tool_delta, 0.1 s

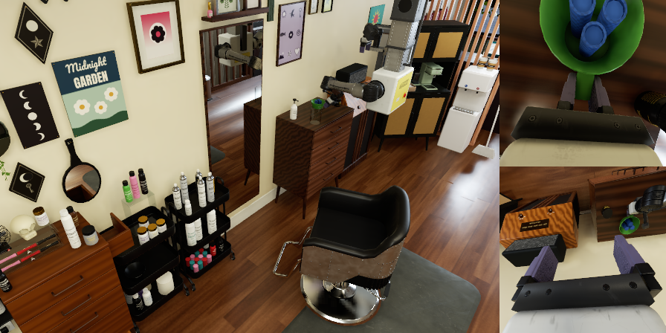R 966 743 2911, 0 100 0, -67 0 -74, 94. L 680 1190 2793, -40 83 39, 69 0 72, 23. Base. Camera 2163, 0 55 84, 100 -1 0

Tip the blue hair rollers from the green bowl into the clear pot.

L502500498500500500477
